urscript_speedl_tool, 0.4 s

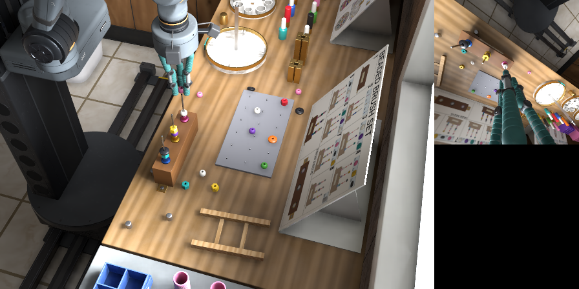R -109 938 923, 0 100 0, -85 0 53, 16. Base. Camera 1122, -2 78 62, 100 2 0

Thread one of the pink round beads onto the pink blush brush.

speedl(in_tool([0.003, 0.003, 0.047, 0.00, 0.00, 0.00]), a=5)
rq_move(228)
set_base([0.000, 0.000, 0.000])
